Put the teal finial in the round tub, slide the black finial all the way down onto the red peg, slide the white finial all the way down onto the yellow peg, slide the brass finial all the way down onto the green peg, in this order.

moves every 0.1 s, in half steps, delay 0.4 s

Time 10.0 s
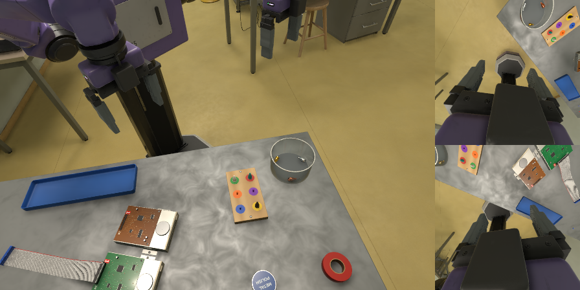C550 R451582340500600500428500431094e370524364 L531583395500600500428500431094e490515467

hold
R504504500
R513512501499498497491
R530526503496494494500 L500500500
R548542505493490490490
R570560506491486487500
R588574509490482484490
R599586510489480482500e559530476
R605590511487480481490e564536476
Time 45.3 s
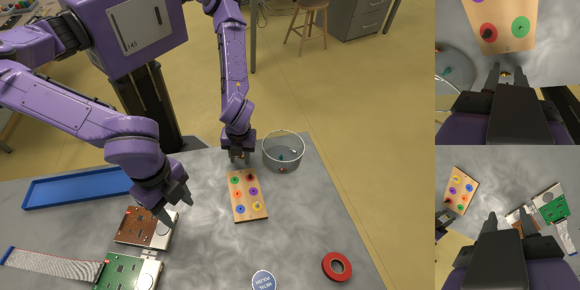C550 R467622305512599492441500419050e388552349 L502658364501600506402500521034e496568437

L504496506516536474500e483514494
L506498507517538473500
L504498506517540473500e485518493
L504498506515540472500e494518495
L504498506515540472500
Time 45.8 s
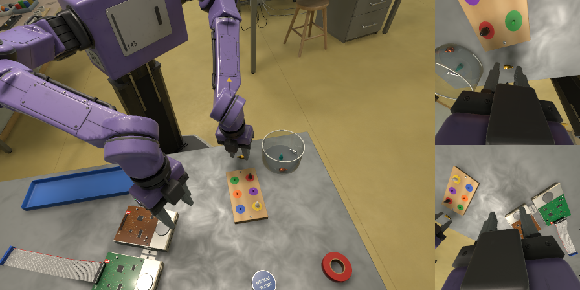C550 R467622305512599492441500419050e388551349 L503653365514598511407509537034e494565436

L505498504515540472500e493514497
L505498504517540473500e496520498
L505498504517540473500e502522501
L505498504517538473500
L505498502514538474500e503518499
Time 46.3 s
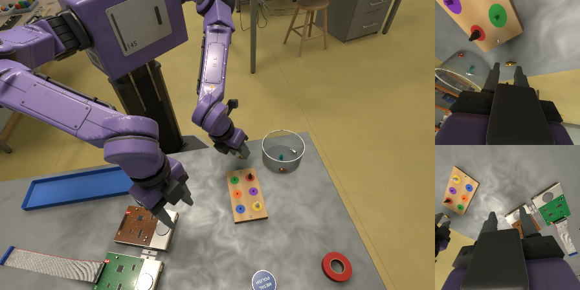C550 R467622305512599492441500419050e388551349 L503653366535592515424520561034e492568435

L504496502514540474500
L504496502515540472500e504514500
L504496502515540472500e504512500
L502496501517540473500
Re500500500 L502496501517540473500e507512503
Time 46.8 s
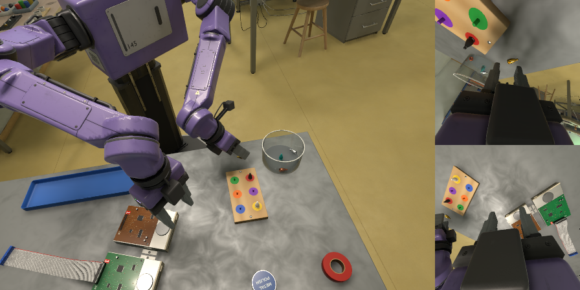C550 R467622305512599492441500419050e388551349 L504652367555582512447523582034e491571434

L502494501517540473500e509512504
L500496500515538472500
L501496498515540472500e507510503
L501496498515540472500e513514506
L500496500516540474500
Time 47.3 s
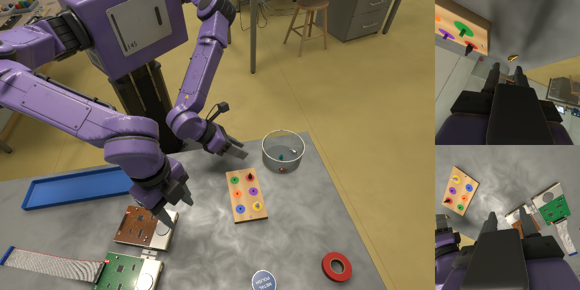C550 R467622305512599492441500419050e388552349 L505652367572569502477521595034e492573435

L498496499516538474500
L498496499516538474500e507498503
L498496499513536475500
L498496499512530479500e509500504
L498498499508522486500
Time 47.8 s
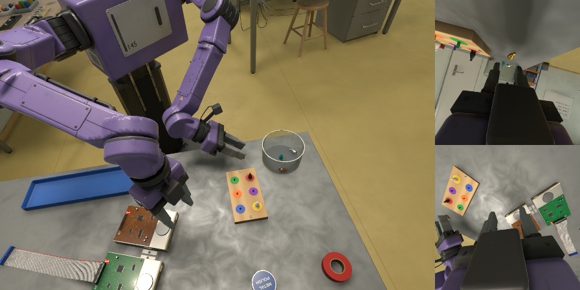C550 R467622305512599492441500419050e388552349 L505651367582555488507512599034e494576436

L500498500504512491500e509510504
hold
L500500500501502498500
hold
R500500500
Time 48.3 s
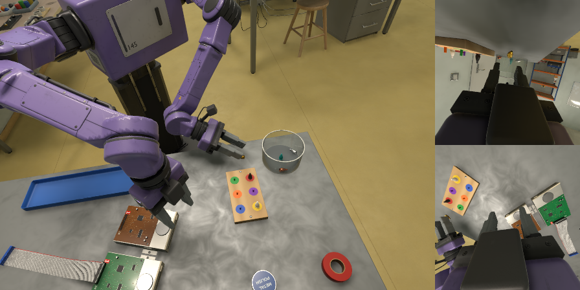C550 R467622305512599492441500419050e388552349 L505650366586545474529501596034e496575436

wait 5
L500504500500498500500
L500510500500498500488
L500518500500496500500
L500526500500496500500e494532499
L499528502500496500500e496538500
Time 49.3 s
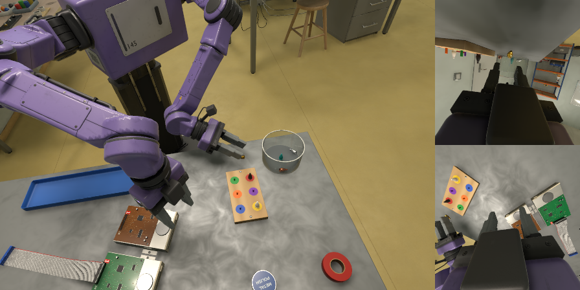C550 R467622305512599492441500419050e388551349 L505650366586544473530500595034e497576437

L502526501e502536505
L502520501500498500500e502528505
L502514501e499520502
hold
hold
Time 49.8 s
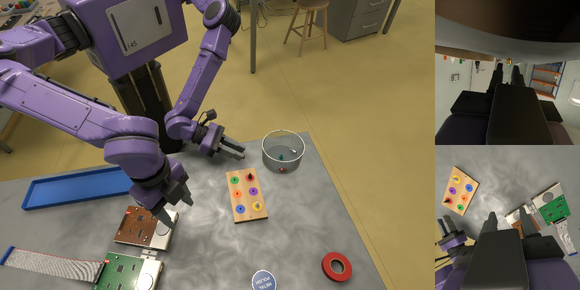C550 R467622305512599492441500419050e388551349 L505654366586544475528500596022e495580437

hold
hold
L500500500500500500493
hold
L500500500500500500494
hold
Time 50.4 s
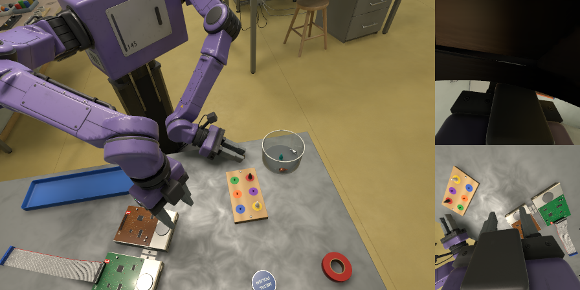C550 R467622305512599492441500419050e388552349 L505656366587544476527500596022e495584437

L500500500500500500496
hold
L500500500500500500496
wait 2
L502498501502500505500
L502494501503500512500
L502492501505500522500
L502492501509500533500
L503494499510500540500
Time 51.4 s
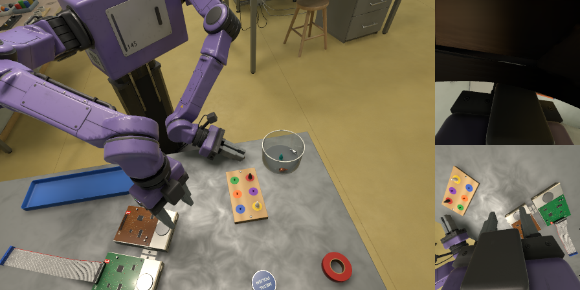C550 R467622305512599492441500419050e388552349 L505656366587544476527500596011e495584437

L503496499512500545500
L503498499513500548500e548486529
L503500499512500550500
L502500501512500550500
L501500498512500550500
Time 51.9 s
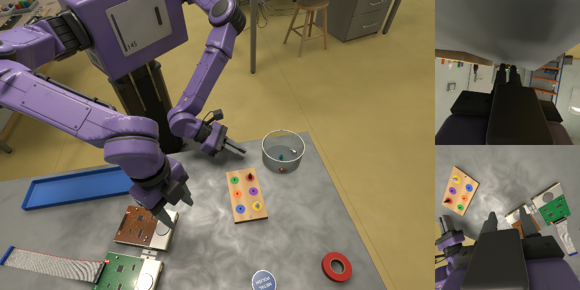C550 R467622305512599492441500419050e388552349 L505655366579557478527500596011e500580439

L501498498512500550500
L501500498512500550500e529514524
L500502500512500550500
L500504500512500547500
L502506501512500547500
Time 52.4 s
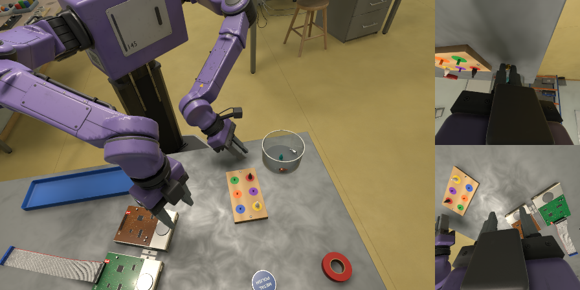C550 R467622305512599492441500419050e388552349 L506655366556582485527500596011e509578444

L500506500513500548500
L500506500512500550500
L500506500512500550500
L500504500511500544500
L500506500509500537500
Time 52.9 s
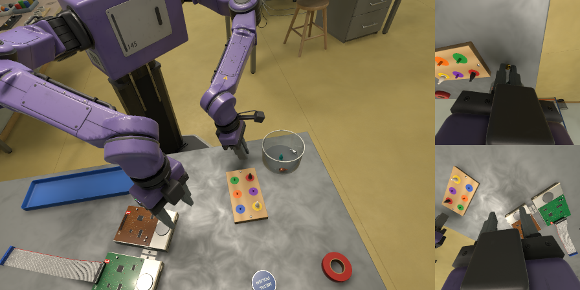C550 R467622305512599492441500419050e388552349 L506656366525596493527500596011e513581448

L500506500505500527500
L500508500504500515500
L504506500
L507506499501500503500
L507508499
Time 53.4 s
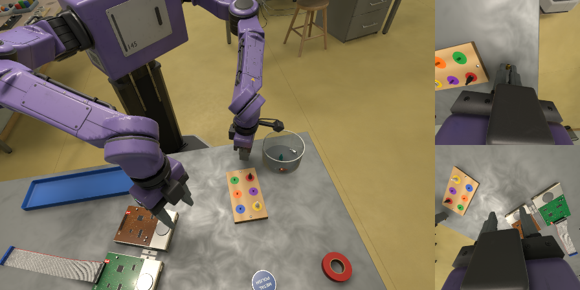C550 R467622305512599492441500419050e388552349 L506657366494600502527500596011e512586448

L510510498
L510510498
L510510498
L507510499
hold
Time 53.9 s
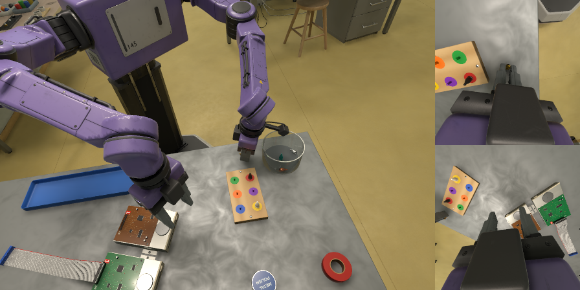C550 R467622305512599492441500419050e388552349 L506658366486599503527500596011e510587446

hold
hold
L503498499
L502484496e502498501
L497456492
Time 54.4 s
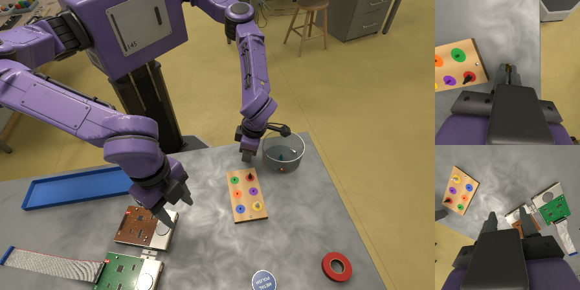C550 R467622305512599492441500419050e388552349 L507659366486599503527501596011e509588446

L492426488500496500500
L488418483500488500500
L487428481500478500500
L487454481500468500500
L489476482500458500500
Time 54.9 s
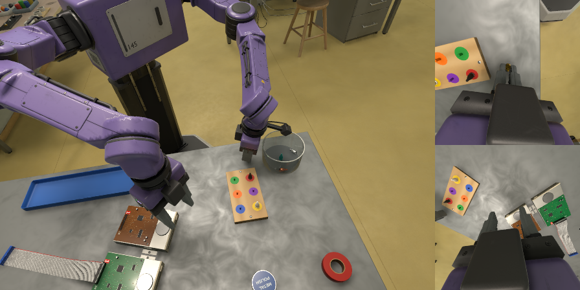C550 R467622304512599492441500419050e388552349 L507655365487599503527500596011e509587446

L490492484500452500500
L490498484500450500500e495500496
L491498485500448500500
L491500485500448500500
L491500485500448500500
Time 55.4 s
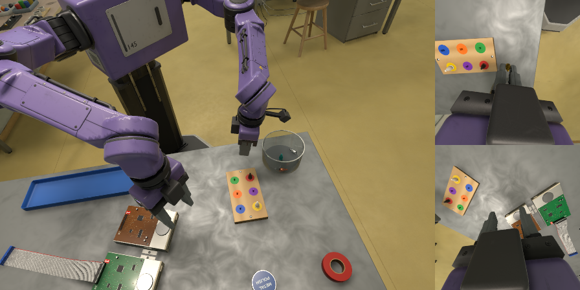C550 R467622305512599492441500419050e388552349 L505644361486599501508500600011e509581444

L491500485500448500500
L492500483499448502500
L492498483499448502500
L492498483500448500500
L491500485500448500500e495498498
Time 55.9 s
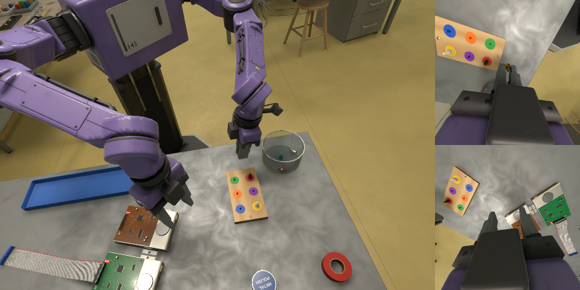C550 R467622305512599492441500419050e388552349 L503644358487599496472500596011e508580444

L491500485500448500500e494500495
L491500485500448500500
L491500485500450500500
L491500485500448500500
L491500485500448500500
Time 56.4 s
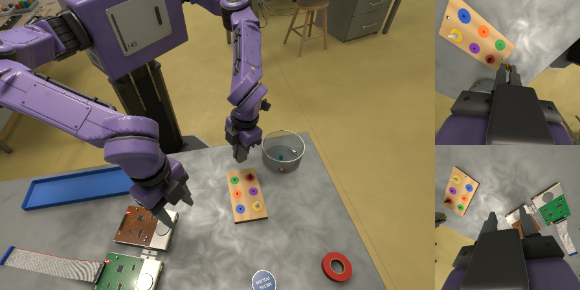C550 R467622305512599492441500419050e388552349 L502644355489599492440500580011e507578443

L491498485500448500500
L493498486498448499500
L493498486498448499500
L493500486500448500500
L491500485500450500500e479500488
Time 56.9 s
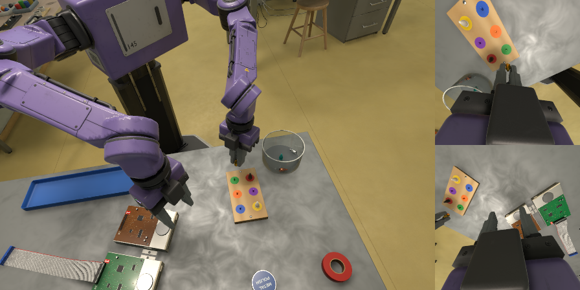C550 R467622305512599492441500419050e388552349 L500644352493599489416500554011e505577441

L493500486500448500500e479502488
L493500486500448500500e478502490
L493502486500450500500e475502488
L494506489500454500500
L493518490500464500500
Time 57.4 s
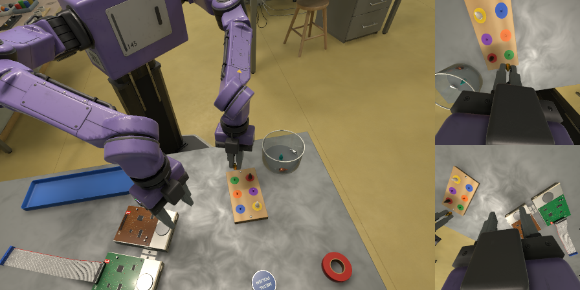C550 R467622305512599492441500419050e388551349 L498644349497599487402500520011e502576439

L497530492498474499500
L497536497498484499500
L499532497
L500522500
hold
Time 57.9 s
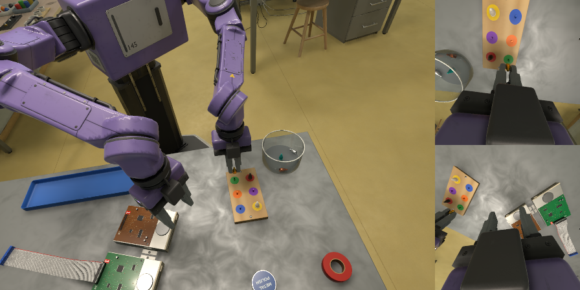C550 R467622305512599492441500419050e388552349 L497646346501599487401500489011e497577437

hold
hold
hold
hold
L497504501
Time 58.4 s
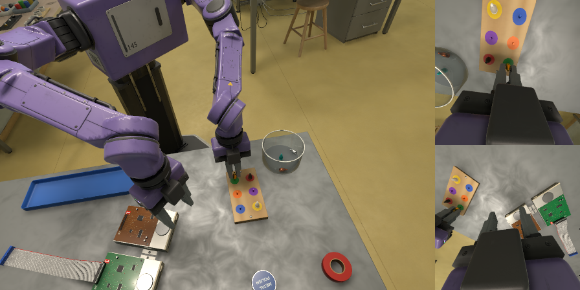C550 R467622305512599492441500419050e388552349 L497651346503599486401500484011e495579436

L497506501
L497508501
hold
L499504502
hold
L502500501
L503502499502500501500
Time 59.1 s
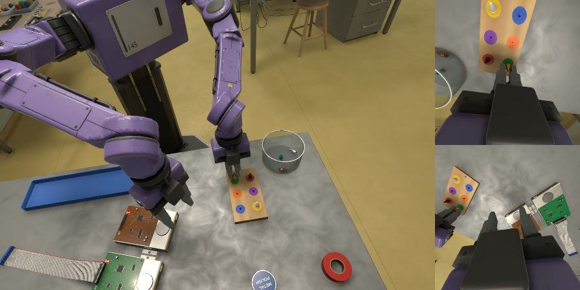C550 R467622305512599492441500419050e388552349 L497652346503599486401500484011e495580436

L502502501
L500506500
L500508500
L499512502
L499514502
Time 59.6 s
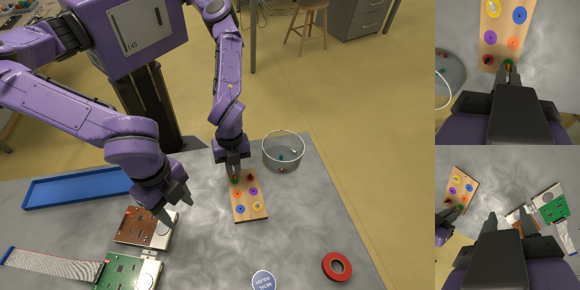C550 R467622305512599492441500419050e388552349 L497652346502599486401500484011e495580436

L500512500
L500508500
hold
hold
hold
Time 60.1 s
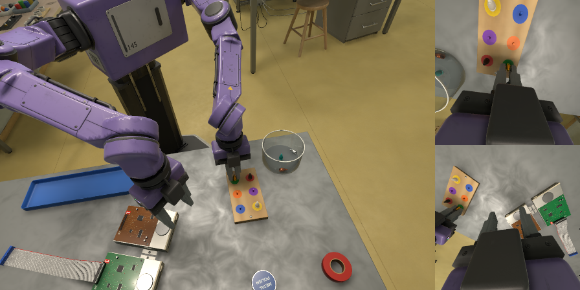C550 R467622305512599492441500419050e388552349 L497654346502599486401500484011e493581436

L500502500500500500513
hold
hold
hold
hold
hold
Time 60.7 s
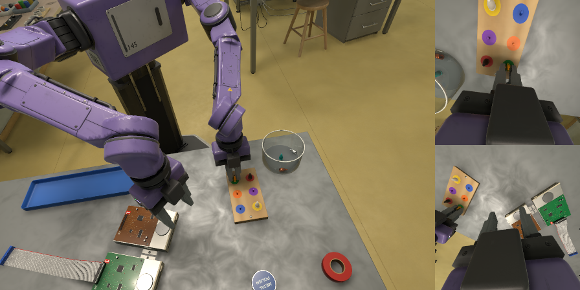C550 R467622305512599492441500419050e388552349 L497655346502599486401500484023e493582435

L499492502
L499484502
L501466503
L499448506500500500507
L498428514e544452520
L496414527500500500509e559442529
L494404541
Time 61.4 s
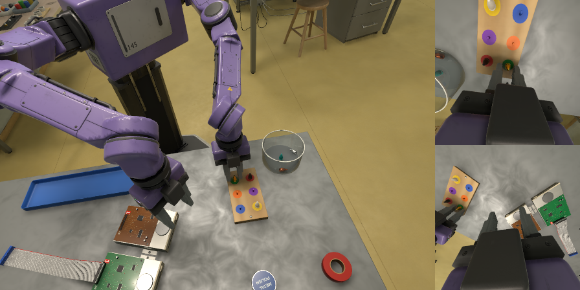C550 R467622305512599492441500419050e388552349 L497654346502599486401500484024e493581436

L492402551500500500510
L490410555
L491424553
L492444542
L495460531
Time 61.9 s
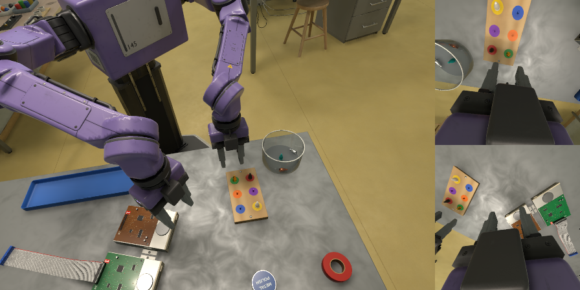C550 R467622305512599492441500419050e388552349 L496639350503599486401500484049e502572440

L496478518
hold
hold
hold
hold
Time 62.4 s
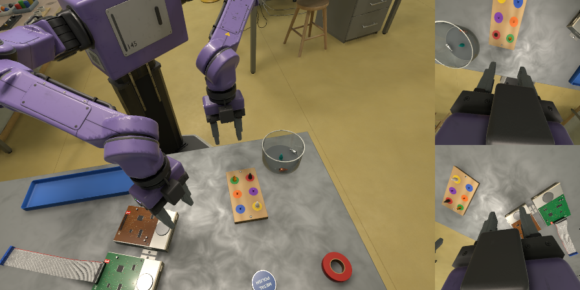C550 R467622305512599492441500419050e388552349 L495626359503599486401501484049e511559448

hold
hold
hold
hold
hold
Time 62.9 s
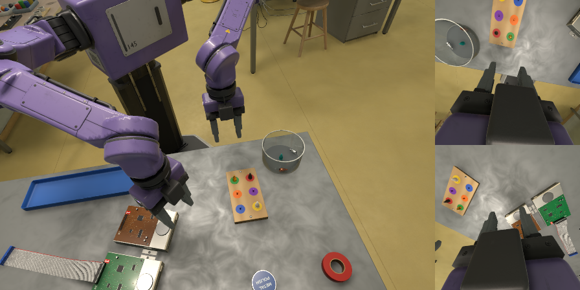C550 R467622305512599492441500419050e388552349 L494625360503599486401500484049e512558448

hold
hold
hold
hold
hold
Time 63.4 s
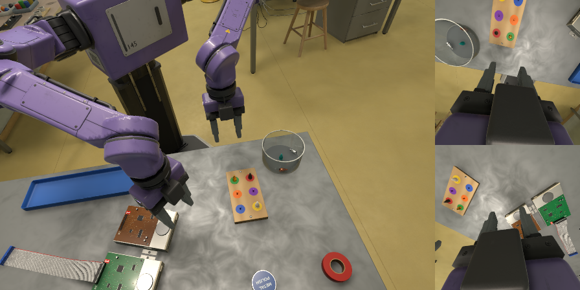C550 R467622305512599492441500419050e388552349 L494625360503599486401500484049e512558448

done
